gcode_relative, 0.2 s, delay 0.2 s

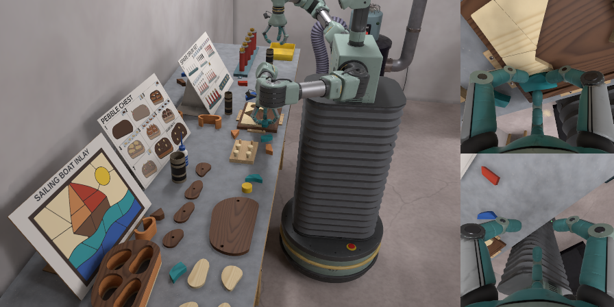R 360 -361 225, 0 0 -100, -97 -26 0, 55, tips 0 -35 137, 31 18 137, -31 18 137. L 387 125 25, -1 -1 -100, 3 -100 1, 31, tips 0 23 132, 21 -11 133, -21 -12 132. Base. Camera 347 1820 981, 10 -83 -55, -99 -11 0

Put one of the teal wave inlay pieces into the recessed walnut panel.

T2 G91 G1 X0.0 Y0.0 Z0.0 A0.0 B0.0 C0.0 S37.9
T2 M100 (thumb) 0.0 1.8 0.1
T2 M100 (index) 3.0 -1.6 0.2
T2 M100 (middle) -3.1 -1.5 0.2
